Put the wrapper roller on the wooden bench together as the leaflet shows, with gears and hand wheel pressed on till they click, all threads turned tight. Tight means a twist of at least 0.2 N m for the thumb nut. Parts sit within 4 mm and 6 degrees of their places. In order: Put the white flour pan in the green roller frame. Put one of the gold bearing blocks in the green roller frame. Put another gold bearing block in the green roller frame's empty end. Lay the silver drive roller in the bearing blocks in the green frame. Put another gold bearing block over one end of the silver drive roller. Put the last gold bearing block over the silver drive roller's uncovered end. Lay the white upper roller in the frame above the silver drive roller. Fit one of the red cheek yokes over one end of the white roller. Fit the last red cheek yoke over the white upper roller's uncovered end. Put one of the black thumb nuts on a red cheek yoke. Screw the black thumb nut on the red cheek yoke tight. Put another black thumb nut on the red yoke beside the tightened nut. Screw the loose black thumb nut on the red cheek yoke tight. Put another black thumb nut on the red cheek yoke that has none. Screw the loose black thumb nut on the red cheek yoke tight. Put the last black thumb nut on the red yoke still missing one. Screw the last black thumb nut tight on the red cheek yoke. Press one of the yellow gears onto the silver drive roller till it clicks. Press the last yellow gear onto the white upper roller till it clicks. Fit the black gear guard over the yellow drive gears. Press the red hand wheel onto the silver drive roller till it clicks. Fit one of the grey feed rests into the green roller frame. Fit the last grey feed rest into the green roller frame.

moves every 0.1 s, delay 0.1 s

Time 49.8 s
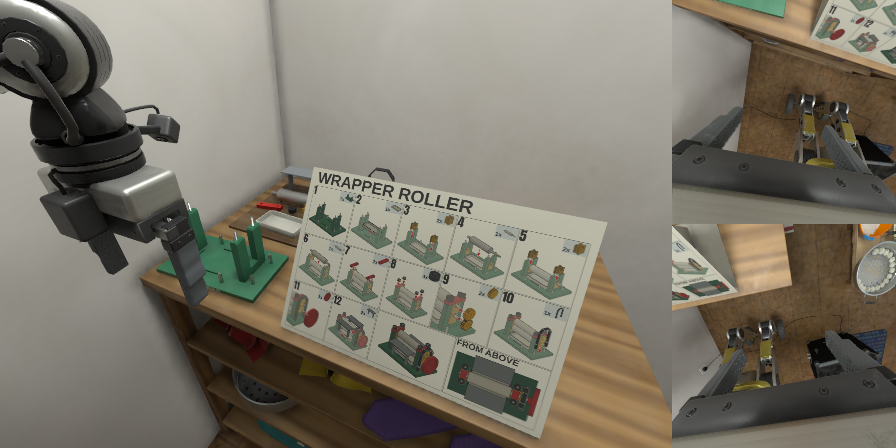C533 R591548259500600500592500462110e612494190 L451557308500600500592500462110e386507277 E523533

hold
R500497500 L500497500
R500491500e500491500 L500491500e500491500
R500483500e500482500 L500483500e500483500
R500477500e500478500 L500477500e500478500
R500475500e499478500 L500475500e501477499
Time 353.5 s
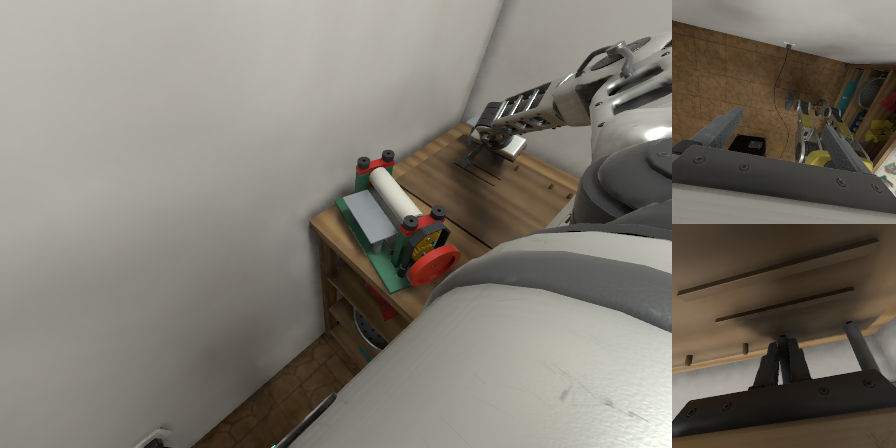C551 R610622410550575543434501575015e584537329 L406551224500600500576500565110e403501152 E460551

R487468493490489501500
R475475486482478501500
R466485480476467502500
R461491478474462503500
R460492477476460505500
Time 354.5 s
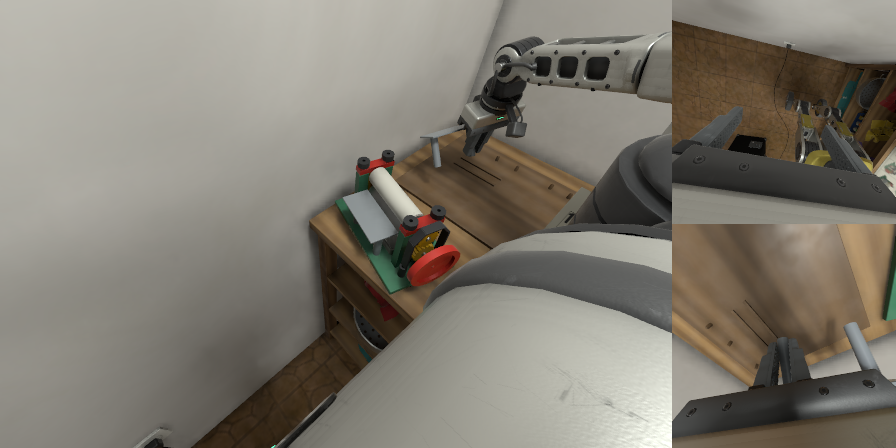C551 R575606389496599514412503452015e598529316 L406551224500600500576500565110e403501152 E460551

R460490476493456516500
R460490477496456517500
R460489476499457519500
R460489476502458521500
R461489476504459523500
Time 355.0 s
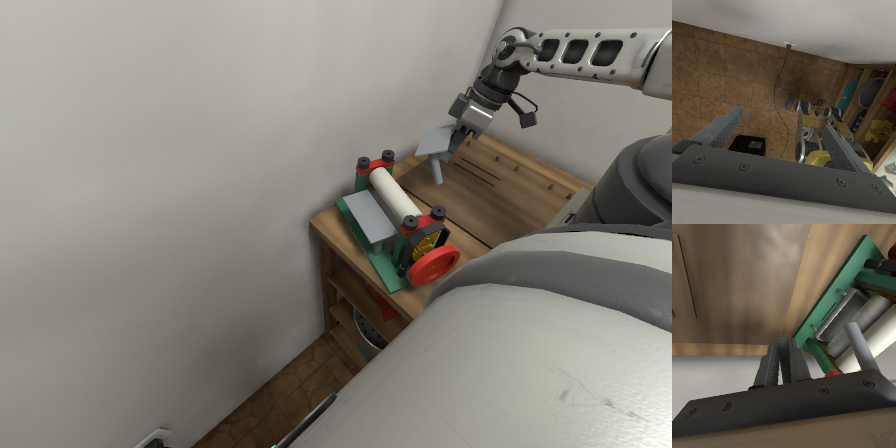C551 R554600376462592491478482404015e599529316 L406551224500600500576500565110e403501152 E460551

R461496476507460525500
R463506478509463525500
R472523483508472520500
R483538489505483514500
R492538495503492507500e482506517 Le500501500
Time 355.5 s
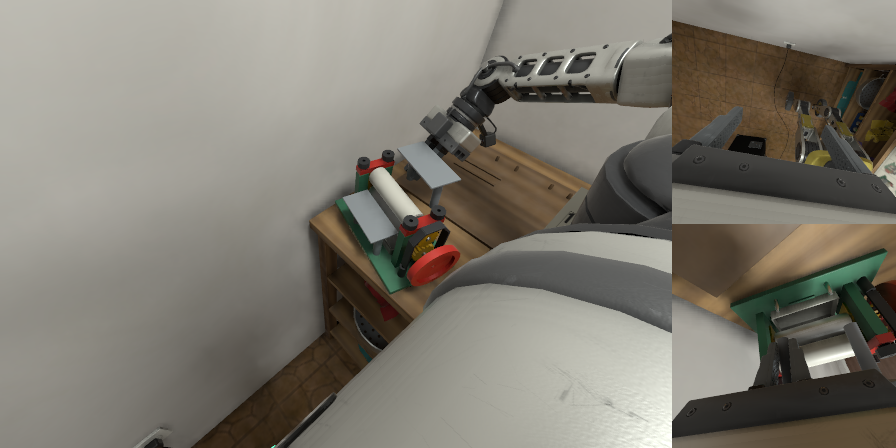C551 R538608366440575473538498408015e593531322 L406551224500600500576500565110e403501152 E460551

R498528499
R500514501
hold
hold
hold
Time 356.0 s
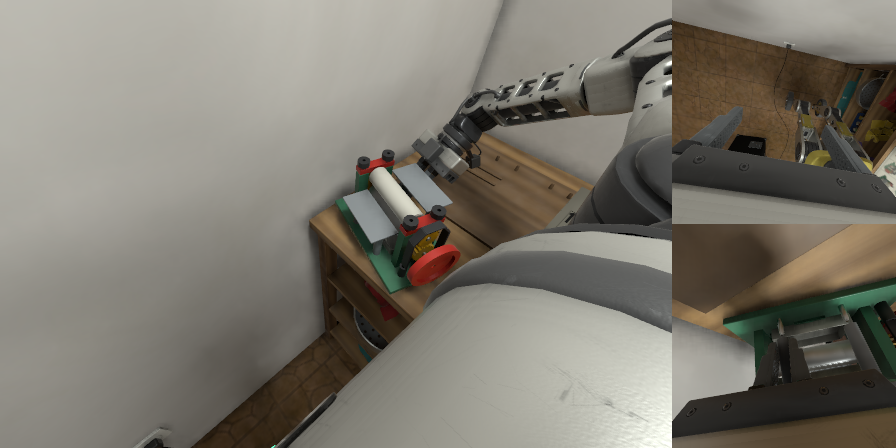C551 R537616366439574473540500409015e589532325 L406551224500600500576500565110e403501152 E460551

R500504500
R500510500500500501500
R499513500
R500514500
R500512500
R500510500
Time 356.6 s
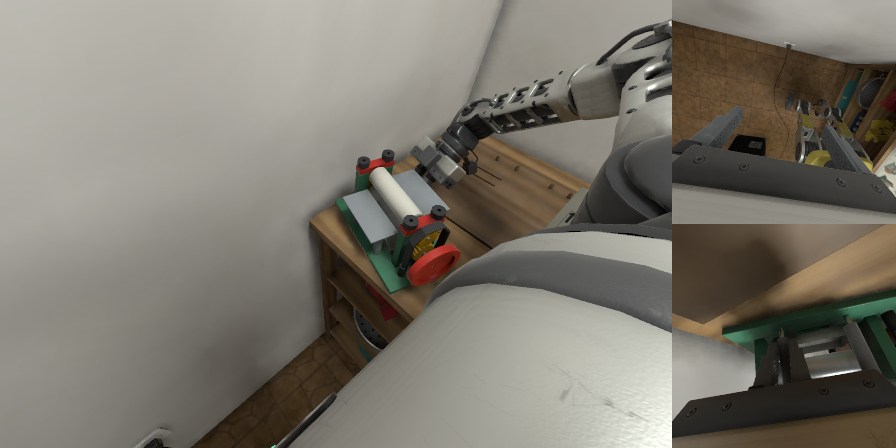C551 R537621366438574473540501409015e586535328 L406551224500600500576500565110e403501152 E460551

R500506500
hold
hold
hold
R500500500500500500511
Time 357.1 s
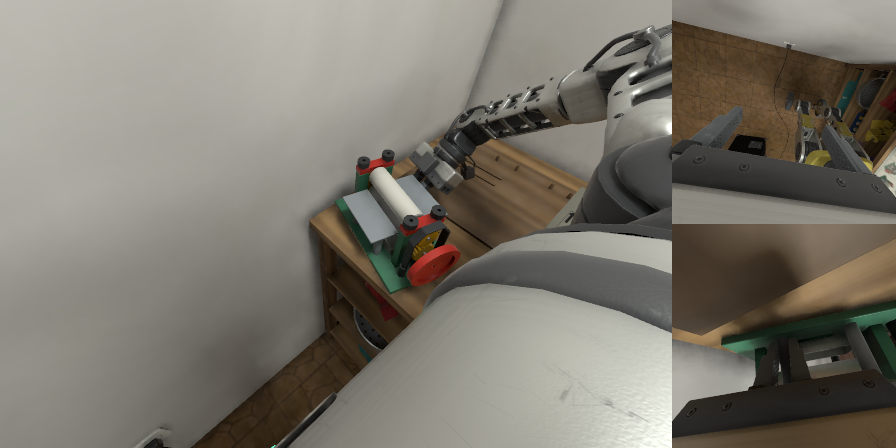C551 R537624366438574473540501409015e585535328 L406551224500600500576500565110e403501152 E460551

hold
hold
R501498500
R507491503
R515482506
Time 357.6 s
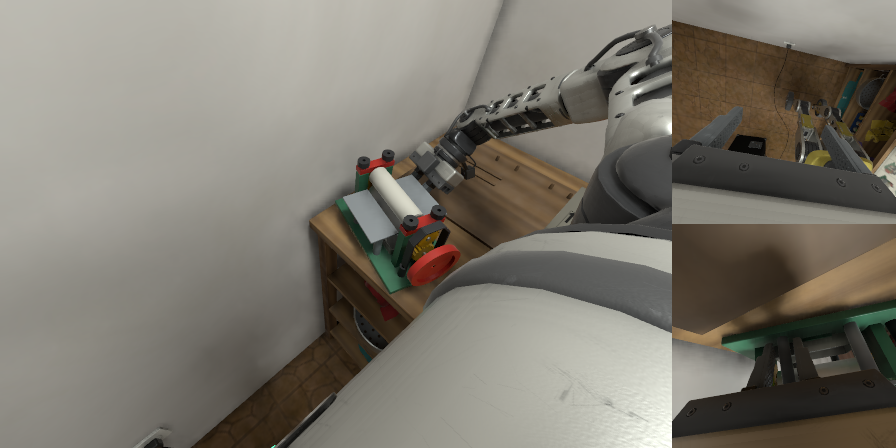C551 R538622366438574473540501409026e586535328 L406551224500600500576500565110e403501152 E460551

R524472509
R530464511
R536458509
R538455504
R538457501
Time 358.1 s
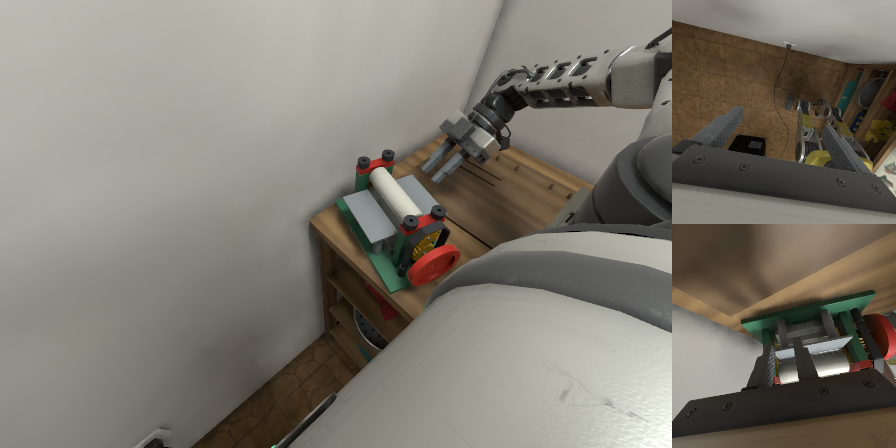C551 R555602371438574474540501408026e595531320 L406551224500600500576500565110e403501152 E460551

R534461500
R526470500
R518479500
R509489500
hold
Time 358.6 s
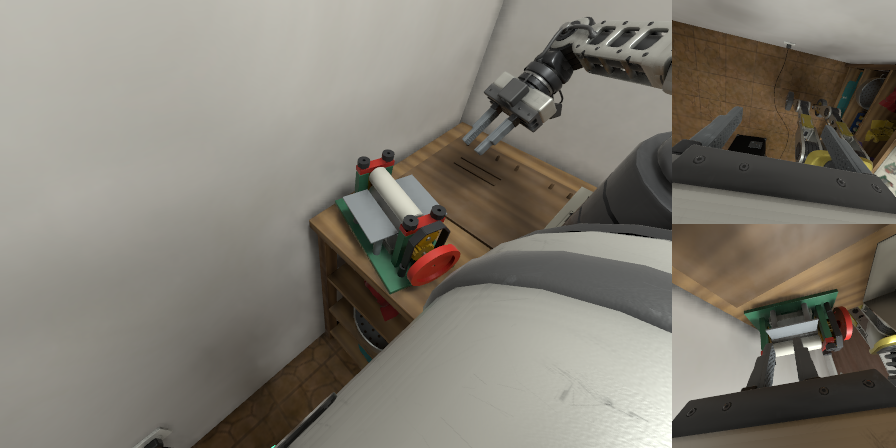C551 R568588371438574473540501408026e599529316 L406551224500600500576500565110e403501152 E460551

hold
hold
hold
hold
hold
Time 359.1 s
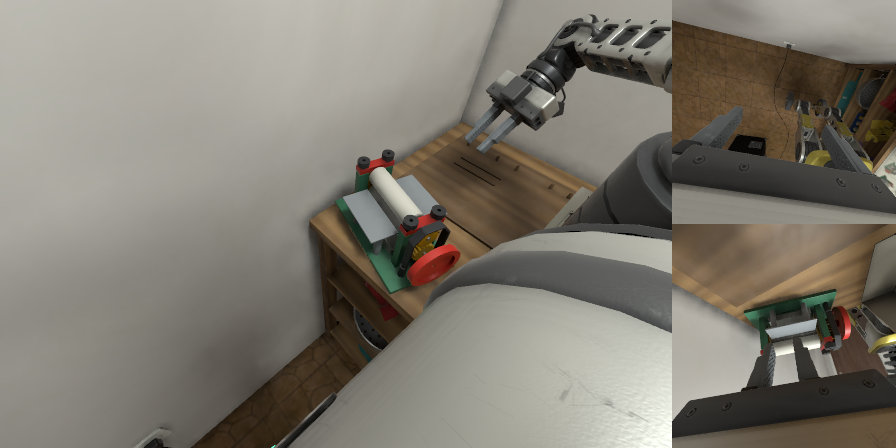C551 R568588371438574473540501409026e599529316 L406551224500600500576500565110e403501152 E460551

hold
hold
hold
hold
hold
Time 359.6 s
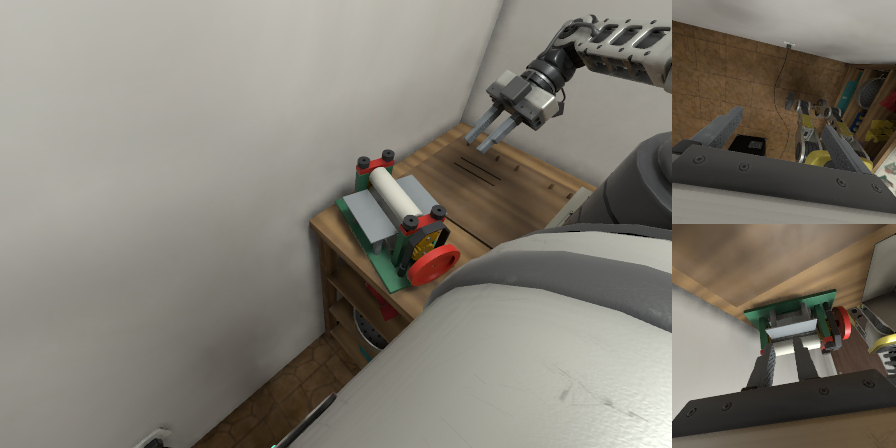C551 R568588371438574473540501409026e599529316 L406551224500600500576500565110e403501152 E460551

done
